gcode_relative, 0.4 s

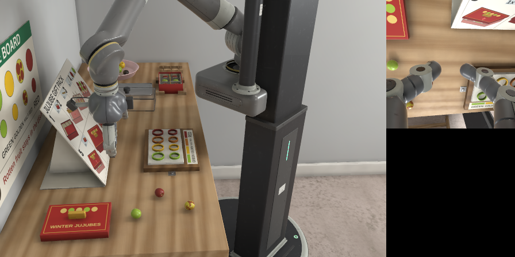R 85 589 161, 10 -10 -99, 72 -68 15, 26, tips 0 -26 176, 30 123 159, 0 24 178, -30 123 158. Base. Camera -710 1179 738, 57 -67 -47, -75 -66 2

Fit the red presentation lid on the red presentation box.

G91 G1 X-50.1 Y77.4 Z-15.6 A0.0 B0.0 C0.0 S26.2
